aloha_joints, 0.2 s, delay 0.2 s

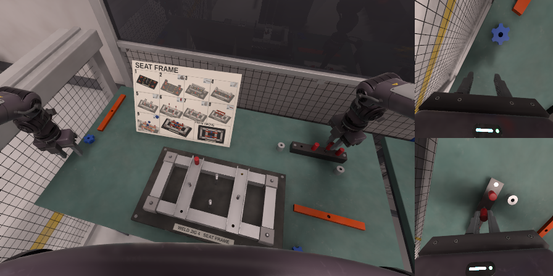R joints 85 44 -122 51 -58 18 -4, 558 -452 66, 0 0 -100, -95 -30 0, 16. L joints 79 59 -115 56 -57 13 -75, 486 537 45, 1 0 -100, 22 -97 0, 47. Torso joints 884. Base. Head 3 56. Camera 129 4 713, 56 2 -83, 4 -100 0
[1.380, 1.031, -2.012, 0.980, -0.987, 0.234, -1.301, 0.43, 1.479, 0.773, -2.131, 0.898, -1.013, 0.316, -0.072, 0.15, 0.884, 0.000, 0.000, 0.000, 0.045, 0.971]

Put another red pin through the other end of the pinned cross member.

[1.380, 1.031, -2.012, 0.979, -0.988, 0.234, -1.301, 0.43, 1.603, 0.858, -2.101, 1.070, -1.120, 0.253, -0.044, 0.00, 0.884, 0.000, 0.000, 0.001, 0.044, 0.971]
